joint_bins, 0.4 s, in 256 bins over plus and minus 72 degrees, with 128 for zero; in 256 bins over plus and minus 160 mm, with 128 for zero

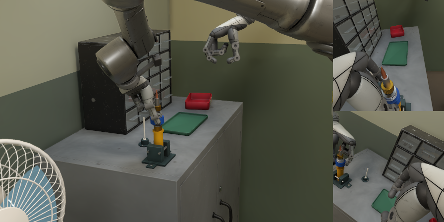R joints 72 67 -53 125 -104 66 -120, 497 -92 1136, -9 23 -97, 93 37 0, 15, tips 16 28 122, 17 73 124, 6 47 80, -11 44 71. L joints 101 70 -114 115 138 -22 -16, 555 171 1024, -30 -25 -92, -64 77 0, 20, tips 15 -26 134, 16 -75 135, 7 -49 67, -11 -47 60. Torso joints 779. Base. Camera -66 1000 1364, 55 -78 -30, -82 -57 -2

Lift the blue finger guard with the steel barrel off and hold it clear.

128 128 128 128 128 128 128 41 128 127 128 128 129 128 128 128 128 128 128 128 129 128 128 128 128 128 128 12 128 128 128 128 128 128 128 128 128 128 128 128 128 128 128 128
